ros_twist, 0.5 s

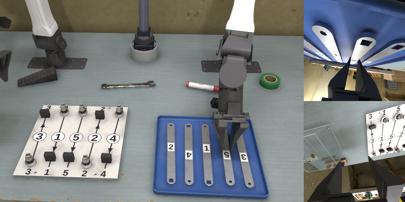R 369 -353 991, 26 0 -97, 2 100 1, 75. L 443 233 839, 68 -1 -74, 3 100 1, 19. Camera 992 74 1468, -75 -4 -66, -4 100 -1

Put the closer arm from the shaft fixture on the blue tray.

right_twist: {linear: {x: 0.000, y: 0.000, z: 0.000}, angular: {x: 0.00, y: 0.00, z: 0.00}}
right_gripper: {position: 0.075}
left_twist: {linear: {x: 0.011, y: -0.005, z: -0.004}, angular: {x: -0.02, y: -0.05, z: 0.00}}
left_gripper: {position: 0.009}
